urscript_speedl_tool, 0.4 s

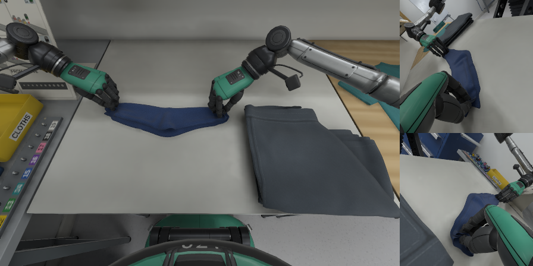R 66 393 304, -12 99 -4, -93 -12 -34, 0, tips 15 40 125, 21 53 126, 4 53 126, -13 47 122, -28 48 109. L -285 395 326, 12 99 -3, -97 12 20, 0, tips 13 -45 121, 17 -58 125, 4 -53 124, -12 -50 122, -28 -53 109. Base. Head 0 48. Camera 1210, 0 86 51, 100 0 0

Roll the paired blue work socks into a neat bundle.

speedl(in_tool([0.000, 0.000, 0.000, 0.00, 0.00, 0.00]), a=5) # right
rq_move(254) # right
set_thumb([0.000, 0.000, 0.000]) # right
set_index([0.000, 0.000, 0.000]) # right
set_middle([0.000, 0.000, 0.000]) # right
set_ring([0.000, 0.000, 0.000]) # right
set_little([0.000, 0.000, 0.000]) # right
speedl(in_tool([0.002, -0.021, -0.049, 0.00, 0.00, 0.00]), a=5) # left
rq_move(255) # left
set_thumb([0.000, 0.000, 0.000]) # left
set_index([0.000, 0.000, 0.000]) # left
set_middle([0.000, 0.000, 0.000]) # left
set_ring([0.000, 0.000, 0.000]) # left
set_little([0.000, 0.000, 0.000]) # left
set_base([0.000, 0.000, 0.000])
set_head([0.00, 0.00])
